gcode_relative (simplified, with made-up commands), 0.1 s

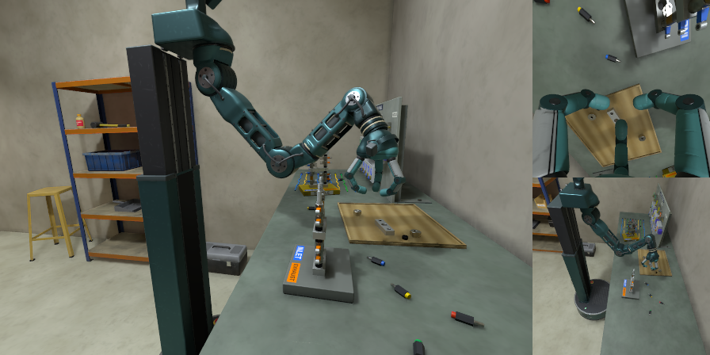R 544 -146 159, -3 -3 -100, -65 76 0, 37, tips 0 -27 136, 23 14 136, -23 13 137. Base. Camera 410 -810 342, -21 96 -20, 98 21 -3

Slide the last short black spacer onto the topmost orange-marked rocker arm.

G91 G1 X19.4 Y13.6 Z-7.1 A0.4 B-0.2 C3.8 S37.2
